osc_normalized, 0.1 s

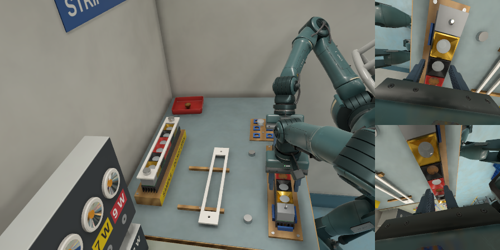R 313 -66 113, 4 49 -87, -100 6 -1, 30. L 321 36 65, 1 -1 -100, 100 -7 1, 60. Base. Camera 440 645 715, 19 -81 -56, -98 -15 -12

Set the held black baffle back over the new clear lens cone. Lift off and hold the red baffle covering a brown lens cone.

[-0.001, 0.001, -0.031, 0.000, 0.000, 0.000, 0.46, -0.001, -0.066, 0.002, 0.000, 0.000, 0.000, -0.09, 0.000, 0.000, 0.000]
